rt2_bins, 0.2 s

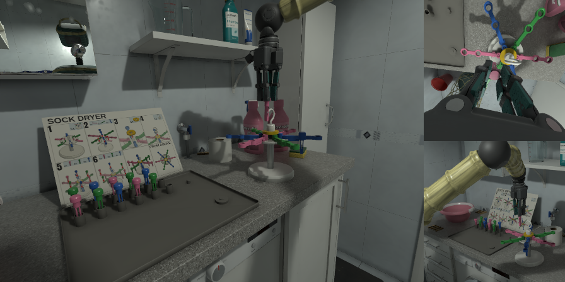R 712 -399 296, 2 1 -100, -25 -97 -1, 20. Base. Camera 326 224 307, 71 -67 -22, -69 -72 -5

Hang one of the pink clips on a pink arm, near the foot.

0 118 85 137 127 129 128 254 128 128 128
